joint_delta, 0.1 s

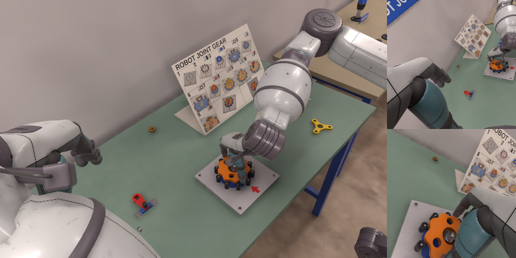R joints 142 12 -100 111 73 -102 130, 657 112 54, 1 1 -100, 83 -55 0, 69, tips 21 -3 153, 21 115 155, 9 56 78. L joints 149 60 -56 61 104 -115 -35, 669 560 479, 0 0 -100, -61 79 0, 119, tips 21 14 152, 30 -130 154, 6 -130 154. Torso joints 281. Base. Camera 380 644 820, 45 -56 -70, -83 -55 -9

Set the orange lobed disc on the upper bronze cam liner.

R498500499501497501501485t500514501i501486501m500500500 L500500500501500500500500t500500500 B500500500
